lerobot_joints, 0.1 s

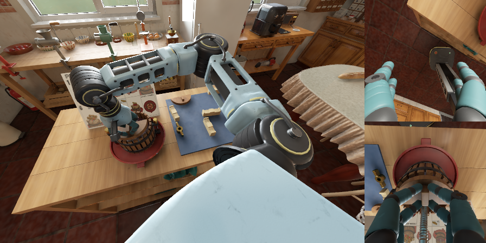R joints 101 32 -94 110 -91 92 -165, 440 -85 203, 15 -10 -98, 46 89 -2, 8, tips 18 -12 131, 19 12 131, -19 12 131, -19 -13 131. L joints 8 116 20 124 -53 97 -51, 328 308 344, 0 0 -100, 0 -100 0, 112, tips 19 66 131, 19 -66 131, -19 -66 131, -19 66 131. Torso joints 761. Base. Head -44 52. Camera 107 -51 584, 44 -43 -79, -69 -72 0
{"right_j1.pos": 100.7, "right_j2.pos": 31.8, "right_j3.pos": -93.9, "right_j4.pos": 110.5, "right_j5.pos": -90.9, "right_j6.pos": 92.2, "right_j7.pos": -164.8, "right_grip.pos": 7, "right_thumb_x.pos": 18.4, "right_thumb_y.pos": -12.1, "right_thumb_z.pos": 130.6, "right_index_x.pos": 18.6, "right_index_y.pos": 12.2, "right_index_z.pos": 131.0, "right_middle_x.pos": -18.6, "right_middle_y.pos": 11.8, "right_middle_z.pos": 130.8, "right_ring_x.pos": -18.6, "right_ring_y.pos": -12.9, "right_ring_z.pos": 130.5, "left_j1.pos": 8.1, "left_j2.pos": 115.9, "left_j3.pos": 20.1, "left_j4.pos": 123.7, "left_j5.pos": -52.5, "left_j6.pos": 97.1, "left_j7.pos": -51.0, "left_grip.pos": 100, "left_thumb_x.pos": 18.6, "left_thumb_y.pos": 66.1, "left_thumb_z.pos": 131.0, "left_index_x.pos": 18.6, "left_index_y.pos": -66.2, "left_index_z.pos": 131.0, "left_middle_x.pos": -18.6, "left_middle_y.pos": -66.1, "left_middle_z.pos": 131.0, "left_ring_x.pos": -18.6, "left_ring_y.pos": 66.1, "left_ring_z.pos": 131.0, "t1.pos": 761.2, "forward.pos": 0.0, "left.pos": 0.0, "turn_left.pos": 0.0, "pan.pos": -44.0, "tilt.pos": 52.0}

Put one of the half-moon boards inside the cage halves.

{"right_j1.pos": 100.6, "right_j2.pos": 32.3, "right_j3.pos": -93.9, "right_j4.pos": 110.6, "right_j5.pos": -91.1, "right_j6.pos": 91.9, "right_j7.pos": -165.3, "right_grip.pos": 0, "right_thumb_x.pos": 18.9, "right_thumb_y.pos": -0.2, "right_thumb_z.pos": 125.6, "right_index_x.pos": 18.6, "right_index_y.pos": -6.5, "right_index_z.pos": 122.0, "right_middle_x.pos": -17.6, "right_middle_y.pos": -6.5, "right_middle_z.pos": 122.6, "right_ring_x.pos": -17.6, "right_ring_y.pos": 5.9, "right_ring_z.pos": 121.6, "left_j1.pos": 8.1, "left_j2.pos": 115.9, "left_j3.pos": 20.1, "left_j4.pos": 123.7, "left_j5.pos": -52.5, "left_j6.pos": 97.1, "left_j7.pos": -51.0, "left_grip.pos": 100, "left_thumb_x.pos": 18.6, "left_thumb_y.pos": 66.1, "left_thumb_z.pos": 131.0, "left_index_x.pos": 18.6, "left_index_y.pos": -66.2, "left_index_z.pos": 131.0, "left_middle_x.pos": -18.6, "left_middle_y.pos": -66.1, "left_middle_z.pos": 131.0, "left_ring_x.pos": -18.6, "left_ring_y.pos": 66.1, "left_ring_z.pos": 131.0, "t1.pos": 761.3, "forward.pos": 0.0, "left.pos": -0.1, "turn_left.pos": 0.0, "pan.pos": -44.0, "tilt.pos": 52.0}
